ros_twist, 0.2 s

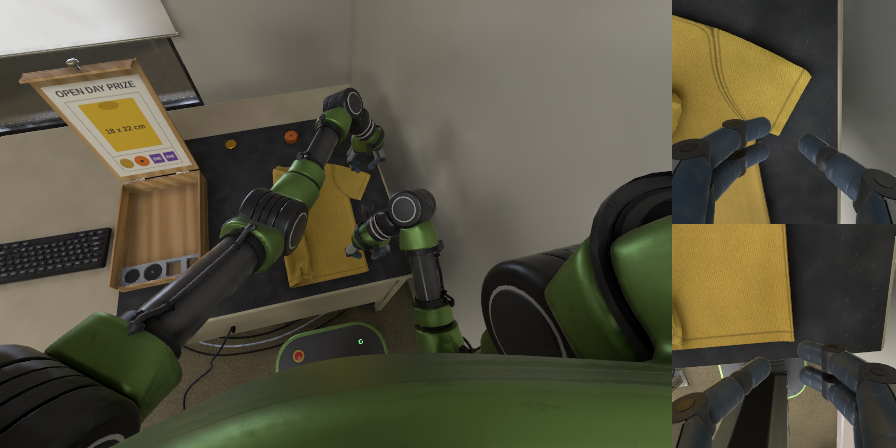R 331 -148 117, 0 0 -100, 0 -100 0, 22, tips 0 -20 145, 12 19 147, -12 19 147. L 609 -215 118, 0 0 -100, -20 -98 0, 22, tips 0 20 145, 12 -19 147, -12 -19 147. Base. Head -12 64. Camera 94 -15 828, 43 -9 -90, -21 -98 0

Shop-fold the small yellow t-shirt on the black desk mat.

right_twist: {linear: {x: -0.001, y: 0.001, z: -0.119}, angular: {x: 0.00, y: 0.00, z: 0.00}}
right_gripper: {position: 0.022}
right_thumb: {thumb_x: 0.000, thumb_y: 0.000, thumb_z: 0.000}
right_index: {index_x: 0.000, index_y: 0.000, index_z: 0.000}
right_middle: {middle_x: 0.000, middle_y: 0.000, middle_z: 0.000}
left_twist: {linear: {x: 0.002, y: 0.001, z: -0.120}, angular: {x: 0.00, y: 0.00, z: 0.00}}
left_gripper: {position: 0.023}
left_thumb: {thumb_x: 0.000, thumb_y: 0.000, thumb_z: 0.000}
left_index: {index_x: 0.000, index_y: 0.000, index_z: 0.000}
left_middle: {middle_x: 0.000, middle_y: 0.000, middle_z: 0.000}
cmd_vel: {linear: {x: 0.000, y: 0.000}, angular: {z: 0.00}}
head: {pan: 0.00, tilt: 0.00}
